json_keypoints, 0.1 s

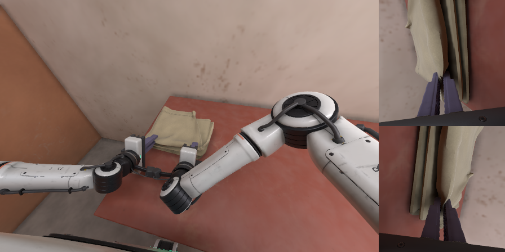R 471 34 856, 89 -8 -46, 45 -4 89, 7. L 488 219 855, 89 -8 -45, -45 4 -89, 8. Base. Head 8 45. Camera 151 11 1298, 70 10 -71, 14 -99 0
{"right": {"points": [364.6, 43.7, 910.2, 464.8, 34.6, 843.5, 477.1, 33.5, 867.6]}, "left": {"points": [381.5, 228.0, 909.1, 481.8, 219.4, 842.3, 494.3, 218.3, 867.1]}, "base": [0.0, 0.0, 0.000], "head": [0.141, 0.785]}

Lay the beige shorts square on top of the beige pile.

{"right": {"points": [364.5, 44.0, 913.1, 460.5, 35.0, 838.0, 481.4, 33.1, 879.1]}, "left": {"points": [380.9, 229.0, 913.1, 476.5, 220.6, 837.5, 497.5, 218.8, 878.1]}, "head": [0.140, 0.785]}
